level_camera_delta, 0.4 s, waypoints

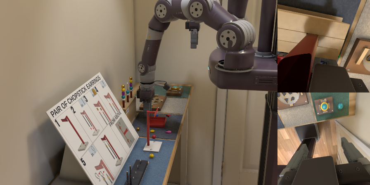R 277 307 1692, 1 100 0, 23 0 97, 94. L 27 575 1420, 0 100 0, 24 0 97, 20. Base. Camera 1389, -1 31 95, 100 2 0

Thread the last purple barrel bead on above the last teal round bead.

R500500500 L499492500500500500480 B500500500
